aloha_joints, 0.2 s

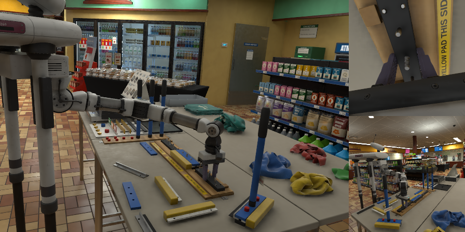R joints 17 81 90 59 98 86 38, 691 -472 36, 0 1 -100, -91 41 1, 37. Torso joints 675. Base. Camera -286 -1088 583, 73 64 -24, 66 -74 6
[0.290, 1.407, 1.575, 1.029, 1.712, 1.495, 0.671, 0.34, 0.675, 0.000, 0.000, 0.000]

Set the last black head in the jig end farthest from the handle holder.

[0.293, 1.395, 1.581, 1.017, 1.718, 1.482, 0.677, 0.25, 0.675, 0.000, 0.000, 0.000]
